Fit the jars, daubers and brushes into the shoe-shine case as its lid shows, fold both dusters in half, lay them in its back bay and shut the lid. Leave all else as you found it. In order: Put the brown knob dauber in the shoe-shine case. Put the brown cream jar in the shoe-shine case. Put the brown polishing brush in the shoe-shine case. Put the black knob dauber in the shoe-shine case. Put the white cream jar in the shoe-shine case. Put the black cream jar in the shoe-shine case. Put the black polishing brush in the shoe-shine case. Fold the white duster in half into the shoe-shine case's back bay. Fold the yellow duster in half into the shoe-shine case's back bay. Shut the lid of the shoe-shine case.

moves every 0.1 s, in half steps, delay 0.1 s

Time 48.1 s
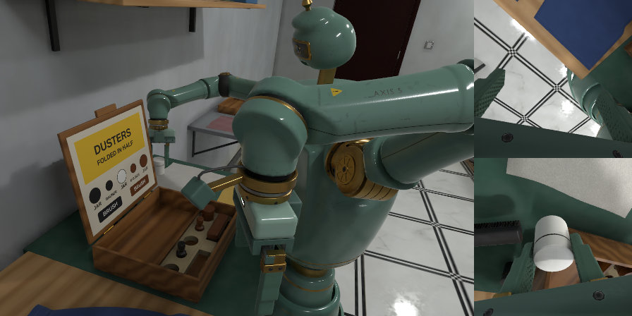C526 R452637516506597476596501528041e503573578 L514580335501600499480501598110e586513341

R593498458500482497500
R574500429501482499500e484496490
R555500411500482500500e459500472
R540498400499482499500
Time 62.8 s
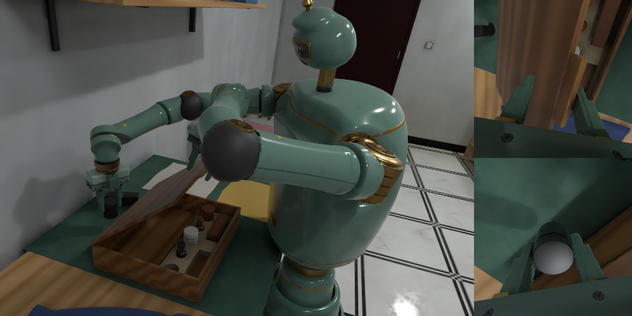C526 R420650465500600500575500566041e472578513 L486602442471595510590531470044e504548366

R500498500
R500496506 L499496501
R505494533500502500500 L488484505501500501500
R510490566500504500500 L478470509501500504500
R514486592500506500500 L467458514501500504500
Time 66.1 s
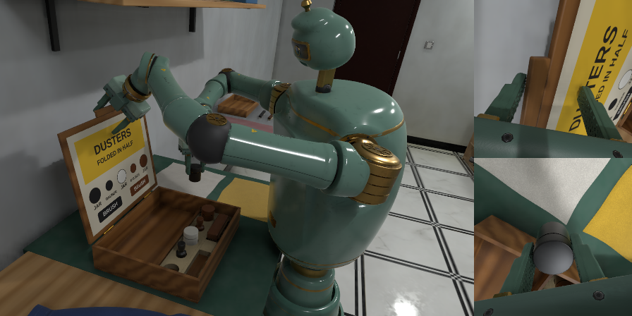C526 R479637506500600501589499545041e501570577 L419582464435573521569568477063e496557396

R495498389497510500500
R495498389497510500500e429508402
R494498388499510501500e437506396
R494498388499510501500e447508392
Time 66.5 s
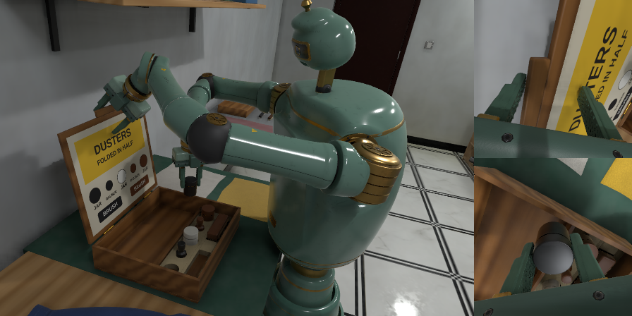C526 R477637482500600501592500539041e483572557 L419582465435573521569568477063e496557396

R495498389499510499500
R495498389499510499500
R494496388499508501500
R494498388499508501500
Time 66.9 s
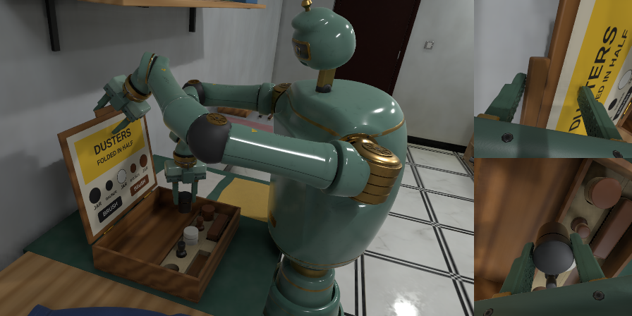C526 R476637459501600501595499532041e473574533 L419582464435573521569568477063e496557396

R494498388499510501500
R494500388497510500500
R494502391497510500500
R495512398499508501500
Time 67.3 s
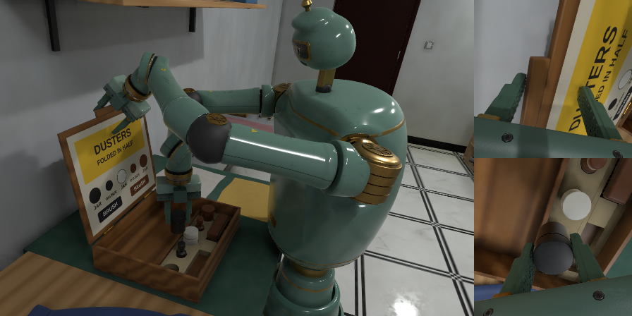C526 R475637432501600501597499524041e472576504 L419582464435573521569568477063e496557396

R497522409499508501500
R497538433499506501500
R497546460
R497530484
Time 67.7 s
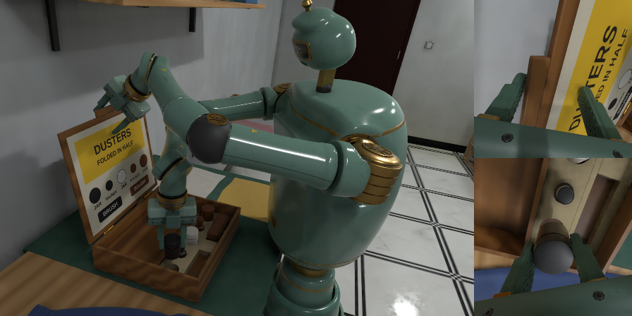C526 R474644418500600501598500520041e476579490 L419582464435573521569568477063e496557396

R497510497
L501498501
hold
R501502501
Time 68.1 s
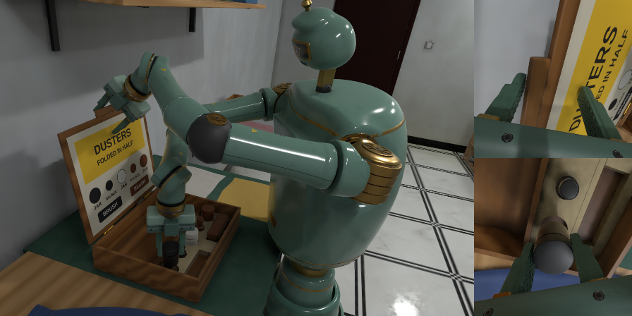C526 R474646417500600500598500520041e477582488 L419582464435573521569568477063e496557396

R501516501500502500500
R501530501
R500534500
R500530500
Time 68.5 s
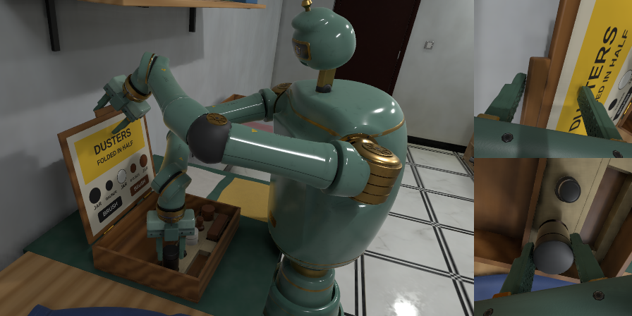C526 R474651417500600501598500520041e478584488 L419582464435573521569568477063e496557396

R501530501
R501528501
R501516501
hold
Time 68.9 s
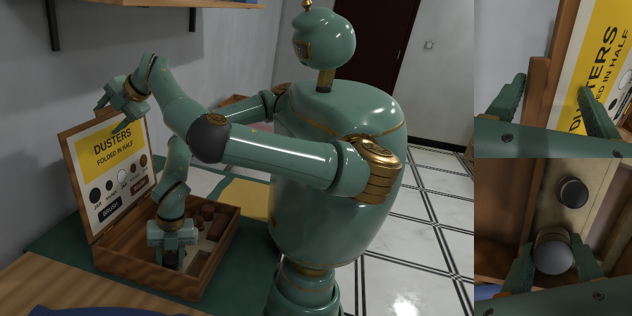C526 R474657417500600500598500520041e479588488 L419582464435573521569568477063e496557396

hold
R501502501500500500515
R501500501500500500510
R500496500
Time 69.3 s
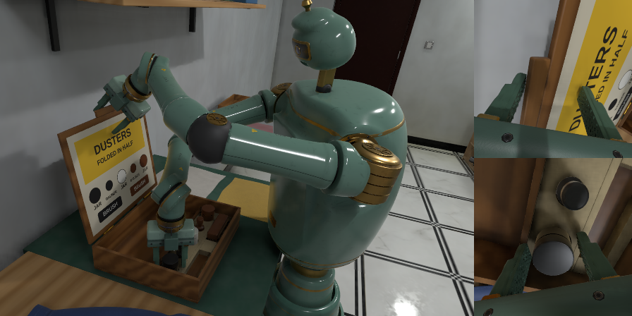C526 R474657417500600500598500520055e479588488 L419582464435573521569568477063e496557396

R500488500
R500462500
R501438507500498500500
R499444547501486501500
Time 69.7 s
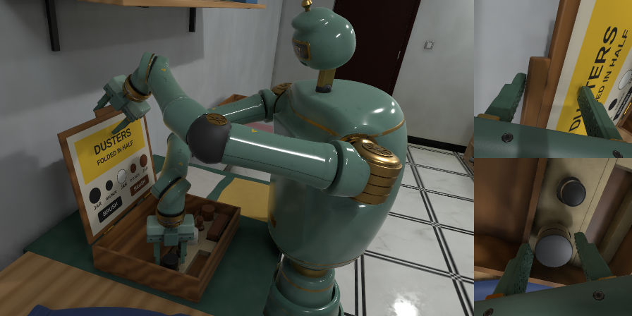C526 R474652417500600500598500520051e478586488 L419582464435573521569568477063e496557396

R495464588501474504500
R492482609500470506500
R490492613500468506507
R492498614502466506500
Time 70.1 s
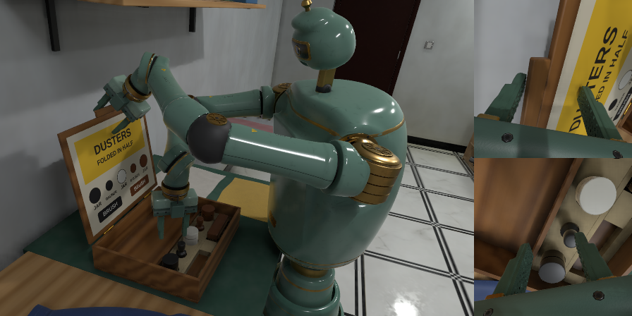C526 R472645435496600499593504537051e473579504 L419582465435573521569568477063e496557396

R492500614502466506500
R493500616504468504500
R493500616504468504500
R492500614504466504500
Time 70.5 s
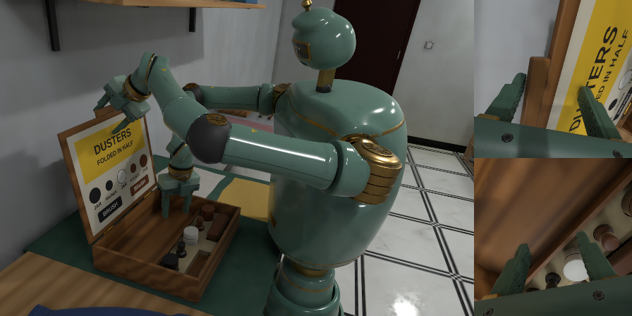C526 R470645462491600499579508561058e474574534 L419582465435573521569568477063e496557396

R493500616504466507500
R492498614504468507500
R492498614505468506500e553472602 L504498499
R492500614505468506500 L516496494
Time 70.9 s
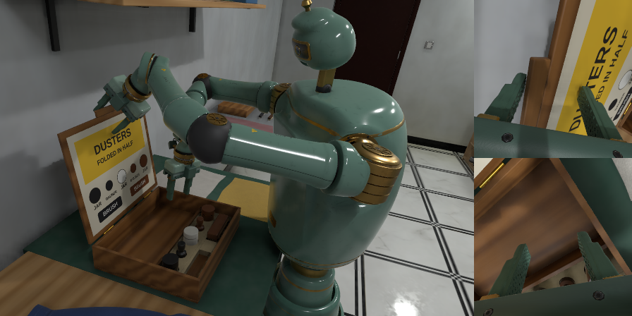C526 R468644484487599498563509577058e480571552 L419582465435573521569568477063e496557396

R490500613505468506500 L530492489500500500494
R483498611505466506500 L542488484
R471498606507464507500 L551490482500500497492
R452498593507464507500 L559490480
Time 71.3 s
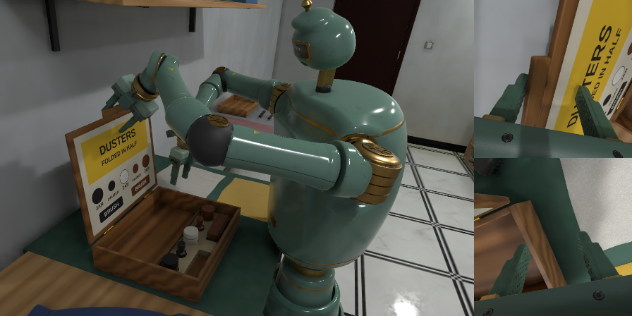C526 R465644508484599498542509590058e496568572 L426579462435573521569569477051e496555391

R434498582507464507500 L567492476499500499493
R416496569508464509500 L572494473497500497500
R405498552508464509500e491490492 L572500473
R394498537508466509500e469488477 L572506473
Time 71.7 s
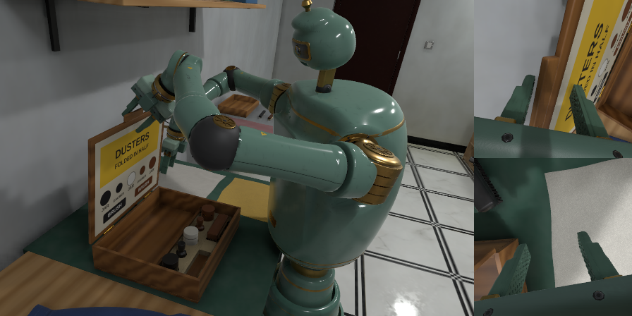C526 R450644524479598497516506599058e505568580 L441578458436574521570568477044e498552381

R391496527508468509500 L571510475
R399496522507472507500 L571516475499500496500
R418496516505478506500 L569516476
R454498509504488504500 L564518478
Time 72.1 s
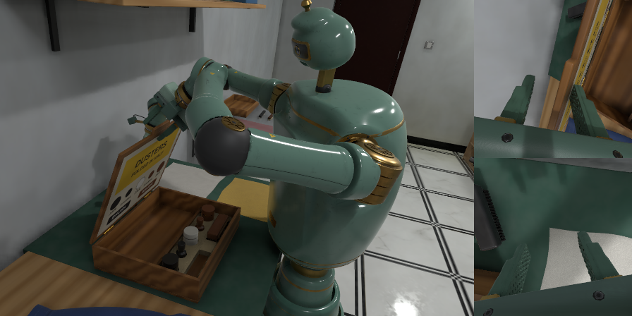C526 R428644531475597497493502600058e498566574 L455580452436574521571567477044e502549372

L554518482
L541514485
L529510490499500499500
L516506494
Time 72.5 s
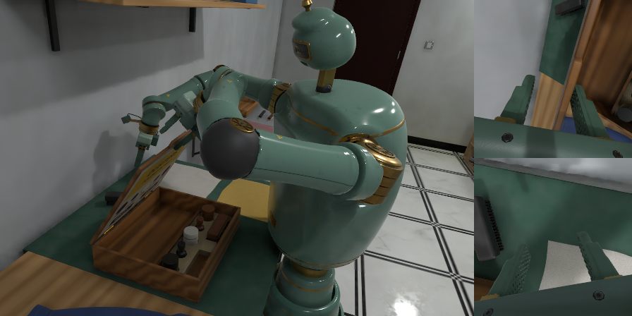C526 R424644531474597497490500599058e495566572 L466584449437575521571567477044e504548366

hold
hold
hold
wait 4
R490504471
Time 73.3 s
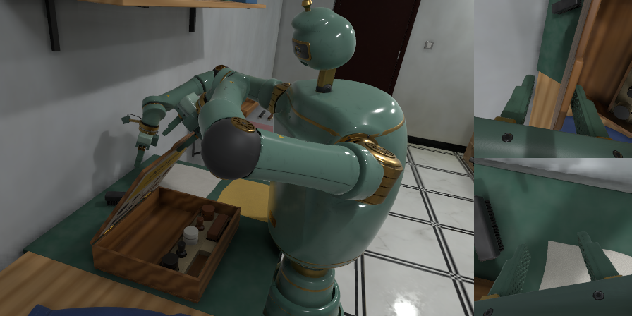C526 R424644531474597497490500599058e495566572 L467584449437575521571566476044e504547366

R481510442
R472514423
R470516415
R469518410
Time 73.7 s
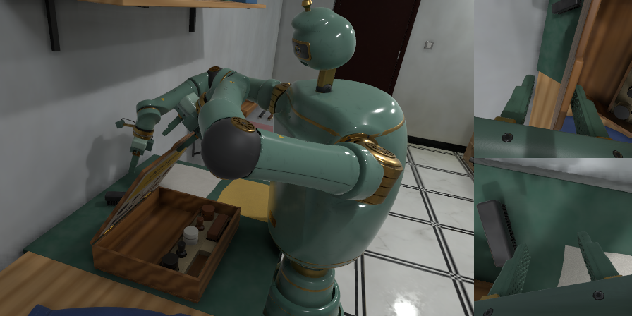C526 R420646521474597497490500599058e488567564 L467584449437575521571566476044e504547366

R468516413
R472514420e462508430
R480510438
R488504465
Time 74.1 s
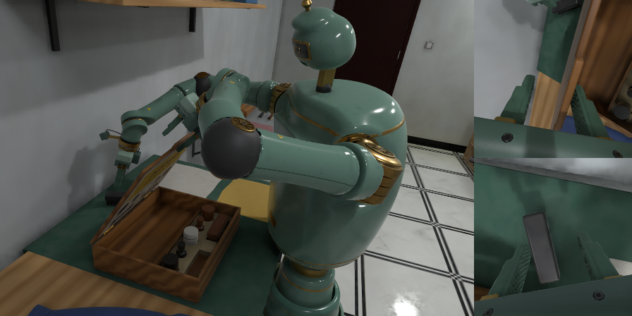C526 R414650502474597497490500599058e479570549 L467584449437575521571566476044e504547366

hold
hold
hold
hold
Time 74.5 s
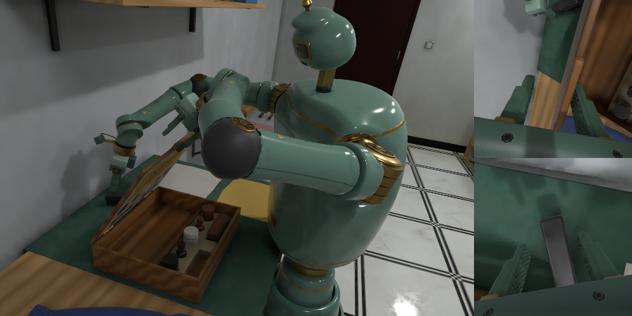C526 R412650498474596497490500599058e477571545 L467584449437575521571566476044e504547366

hold
hold
hold
R500498500
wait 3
R517522504500498500500
R531546508500496500500
R529556509
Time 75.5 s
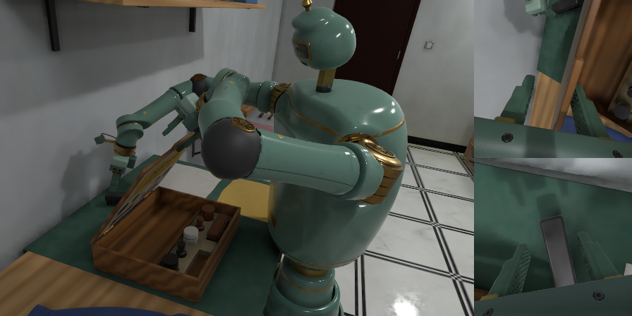C526 R414654499474596497489500599058e478573547 L467584449437575521571566476044e504547366

R517550504
R508534501
R503516500500500500460
R500506500500500500460
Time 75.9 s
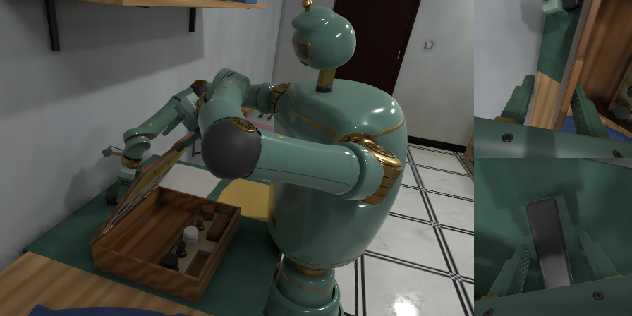C526 R417662499474596497488500599058e478576547 L467584449437575521571566476044e504547366

R500502500500500500460
R500502500500500500490
R500500500500500500490
R500486500500500500490
R500468500
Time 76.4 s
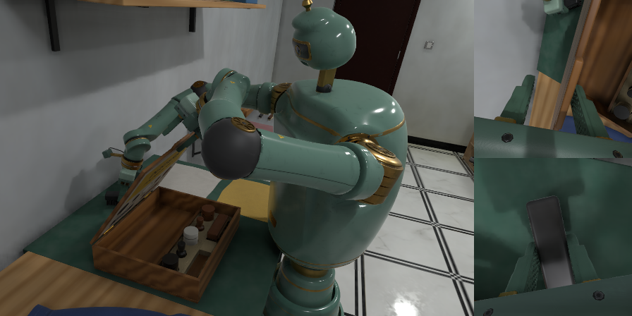C526 R417663499474596497488500599033e478577546 L467584449437575521571566476044e504547366

R500444500
R503432500
R503452500
hold
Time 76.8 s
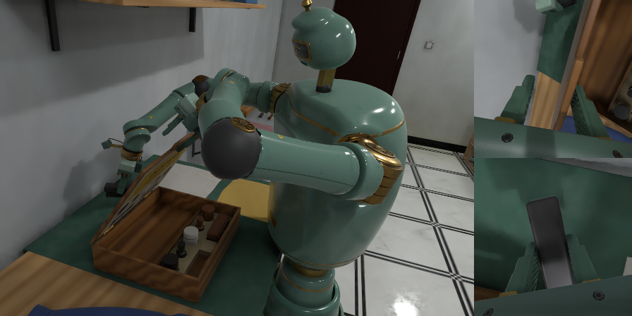C526 R417653499474596497488500599033e479571549 L467584449437575521571566476044e504547366

R500498500
hold
R505498503500498500500
R530494519500492500500
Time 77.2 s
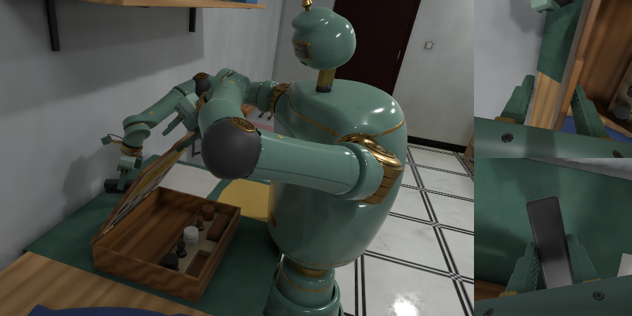C526 R417651499474597497488500599033e479570549 L467584449437575521571566476044e504547366

R557488540501484499500 L499498501
R579484556500478497500 L488492505
R590484562500476497500e560480583 L475486511
R595486563502476496500e569482581 L461484516
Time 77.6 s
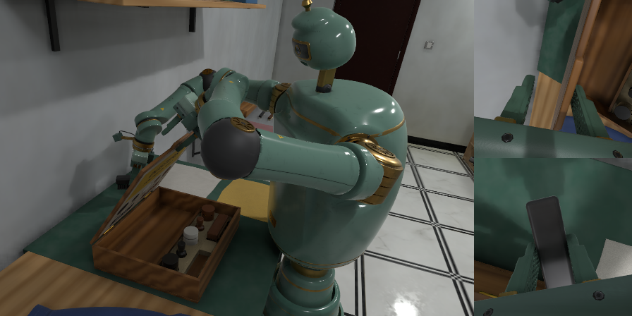C526 R430648509475597494475500597033e489567565 L465583449437575521571566476044e504548367

R595486563502476496500e579492577 L451482520
R594484564502476496500e586496573 L439480522
R595486565500474497500 L436482524503500503500
R594486564500474497500 L432488526
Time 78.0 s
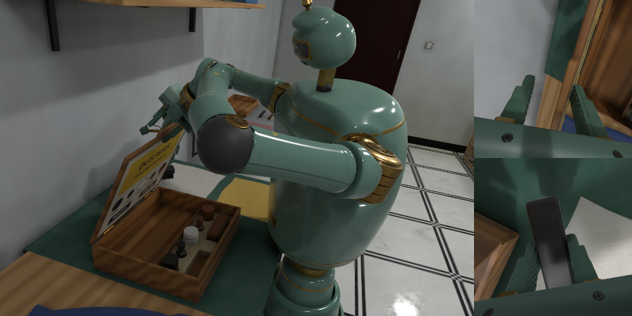C526 R450645522478597491458499591033e508566582 L454580453437575521571566476044e501549373

R594484564500476497500 L429488525500500503508
R594486564500476497500 L429492525
R594486564500474497500 L429498525503500503507
R597486564501474499500 L431504524
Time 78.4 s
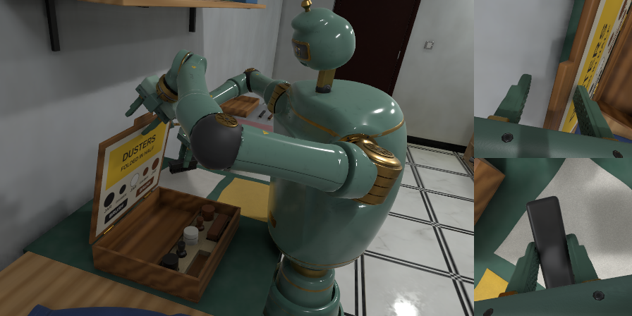C526 R467642534480597487444500583033e528571591 L440578458437575520571566476052e499551380

R594484564501476499500 L435508523501500504505
R595484565501476499500e642520492 L443510521
R594486564500474497500e636512479 L452510518
R584486556499478499500 L461508513
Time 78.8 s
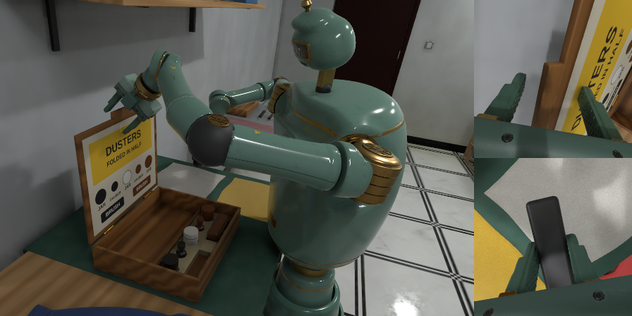C526 R487639548483597484430500572033e559576592 L426580462436574521570567477064e496555390

R569488545500482500500 L471506510
R541494528501488499500 L484502506
R515498511
L499500499501500501500
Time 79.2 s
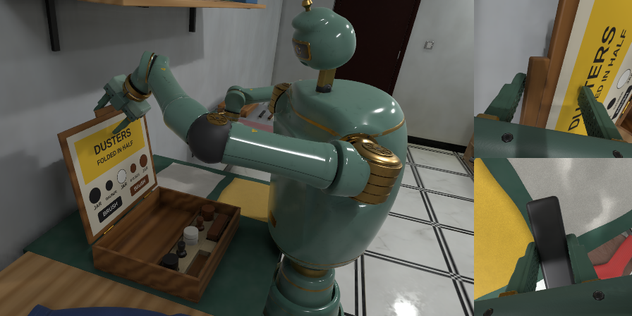C526 R501637557486597481421500561033e578575588 L420582465436574521570568477064e496557396

hold
R499498496 L504496499500500500516
R488498468500494500500 L520480496
R473500439499486501500e442508519 L533462489
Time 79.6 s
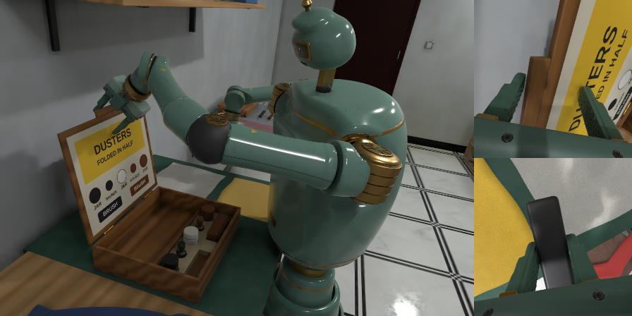C526 R501637556487597482421501561033e576575589 L420581464436573521570568477080e496556395

R461500414499480501500e412512524 L539456484
R458498404499478501500 L538460485
R458498398497478503500 L522474491
R461498398496480501500
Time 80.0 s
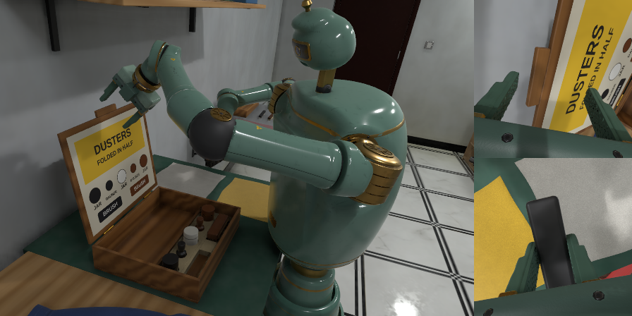C526 R494637541489597480414500550033e560576592 L427573462435573521569568477080e497552390

R465498397496482501500
R471498395497484503500 L501500499
R478498391497486503500
R487498389497488500500e361466449
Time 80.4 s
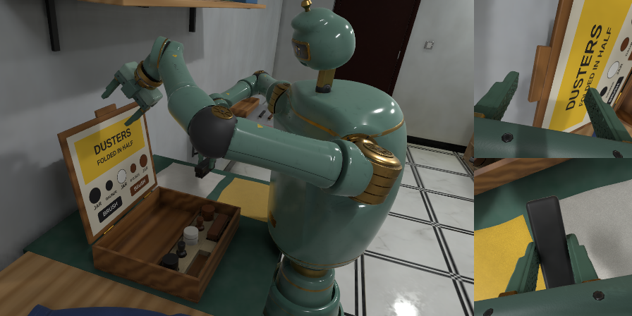C526 R486637516491597477407500537033e523569589 L428572462435573521570568477080e497551390

R494498391497492500500
R500498391
R505498388
R510498390
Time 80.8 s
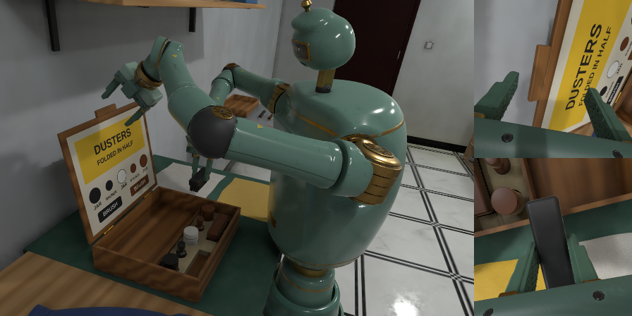C526 R484637495492597476405500533033e502565577 L428572462436573521570568477080e497551390

R510498390
R510498390
R510498390
R511498392e448502383
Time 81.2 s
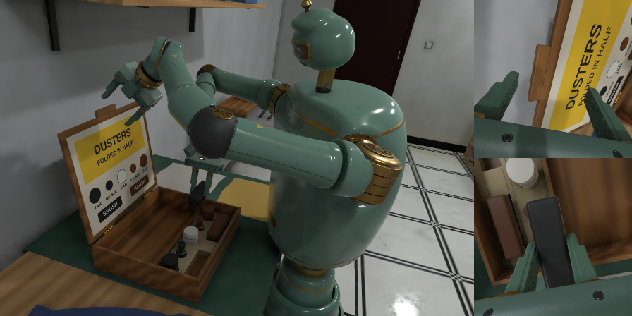C526 R486637472492597476405500533033e482565554 L428572462436573521570568477080e497551390

R510498390
R508498389
R510500390
R509502393
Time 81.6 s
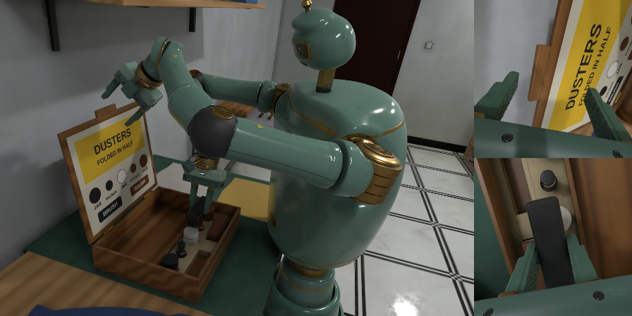C526 R488637445491597476405500532033e471566523 L428572462436573521570568477080e497551390

R509512399499500499500
R507526411
R505540439
R504546465499500501500
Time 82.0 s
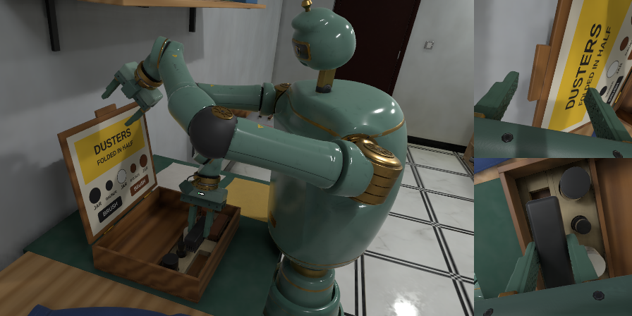C526 R490641427492597476405500532033e471570507 L428572462436573521570568477080e497551390

R500530484
R499510496
hold
hold
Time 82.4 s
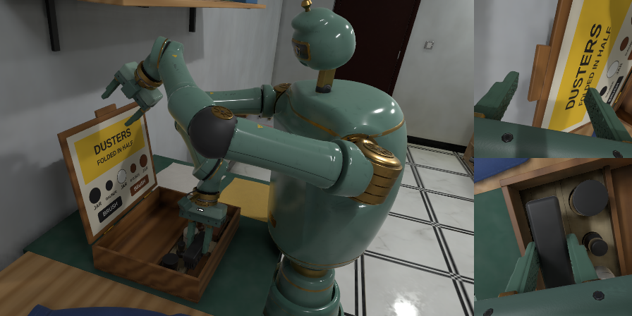C526 R490647422492597475405500532033e472574502 L428572462436573521570568477080e497551390

hold
hold
L501498501
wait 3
R501516501500496500500
R501532504500494500500
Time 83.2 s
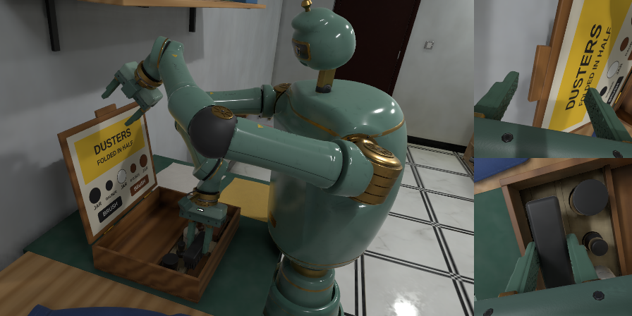C526 R490647422492597475405500532033e472575502 L428572462435573521570568477080e497551390

R501534504
R500530503
R500528500
R500526500
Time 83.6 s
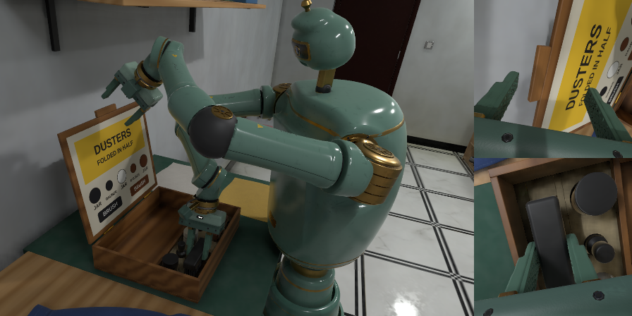C526 R490655423493597475405500530033e473580502 L428572462435573521570568477080e497551390

R501516501
hold
hold
R501498499
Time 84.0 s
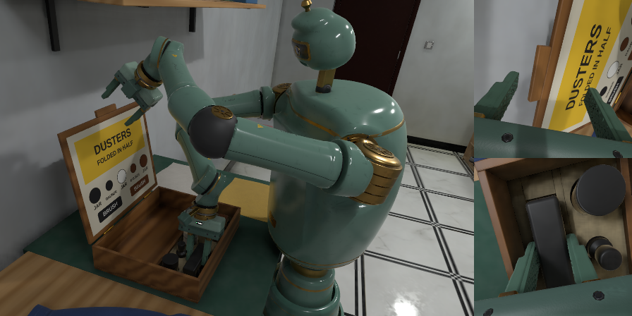C526 R490658423492597475405500530033e473581502 L428572462435573521570568477080e497551390

R501500499500500500514
R500498500500500500508
R500496500
R503494500
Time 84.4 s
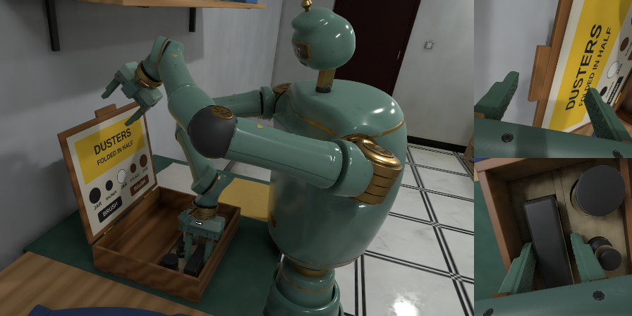C526 R490658423493597475405500530041e473581502 L428572462435573521570568477080e497551390

R503490500 L503498495
R500468500 L509498465
R500444500 L514498434
R501432499 L516498419
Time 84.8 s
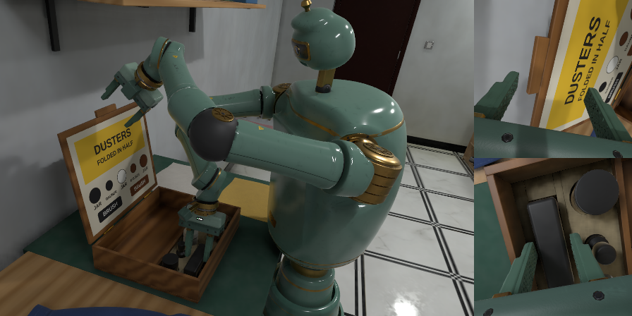C526 R490653423492596475405500530041e473579503 L429572457435573521570568477080e498551387

R501434499 L516500424
R501460501 L510500457
R501486501 L504500486
hold
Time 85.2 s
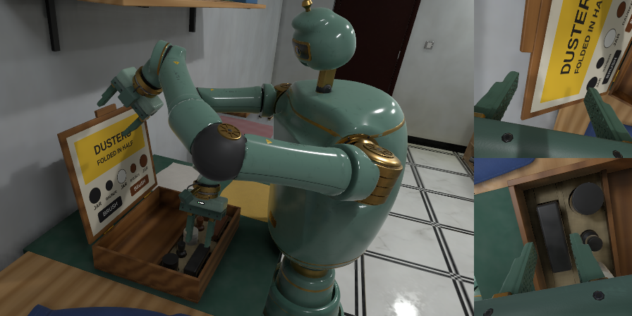C526 R490642423492597475405500530041e472572504 L431572445435573522570568477080e500553373

hold
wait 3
R500500500
hold
hold
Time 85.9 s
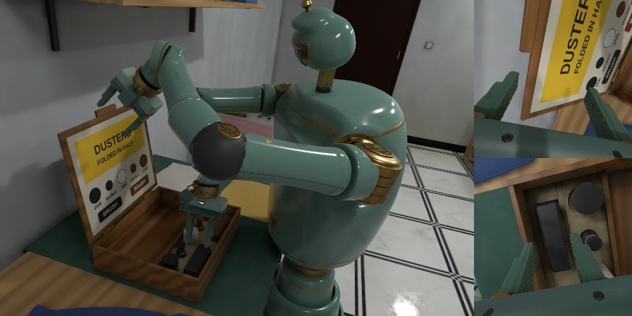C526 R490642423493597475405500530041e472572504 L431572445436573521570568477080e500553373

hold
B500500497
B499499487
B498498474
B498497461
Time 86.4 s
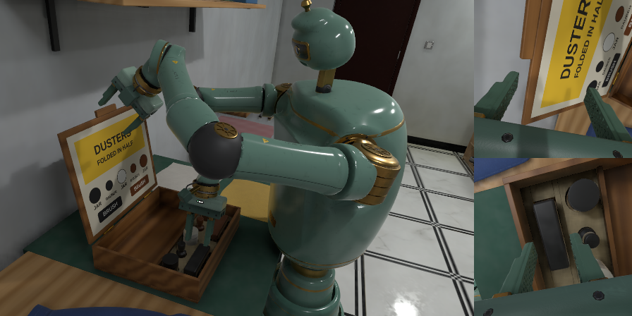C526 R489643425492597476405500532041e473572505 L431572448436573523569568475080e499553375

R501498501 B497496450
B497495440
B496495432
B495495427
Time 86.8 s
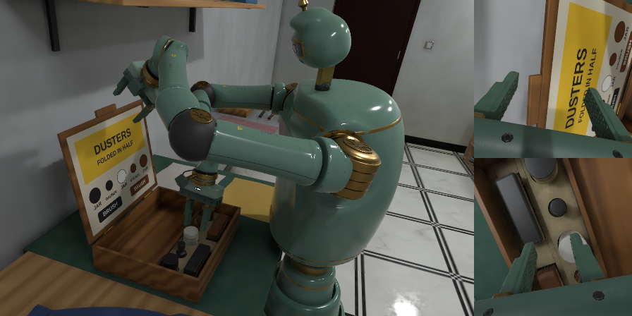C526 R486642442488597477412500547041e481572522 L432572474441573533564568465080e489553389

B495495425
B496495425
B496495429
B496495434
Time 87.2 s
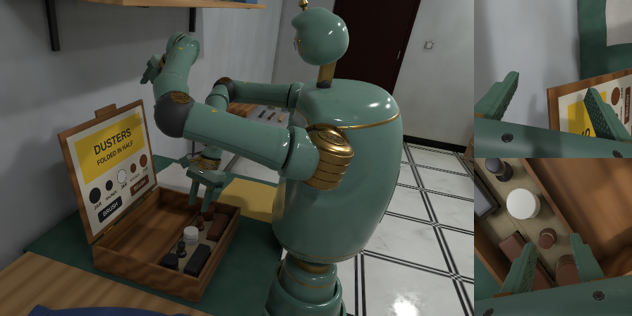C526 R486642468483597481426500567041e504572549 L442572513451574546554568450080e475553419

B497495441
B497496451
B498498464
B499499477
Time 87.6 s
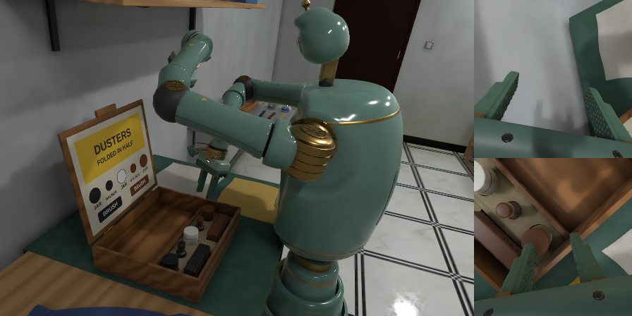C526 R490642484480597483437500578041e519572561 L453572535458574553546568442080e471553437

B499499490
hold
hold
hold
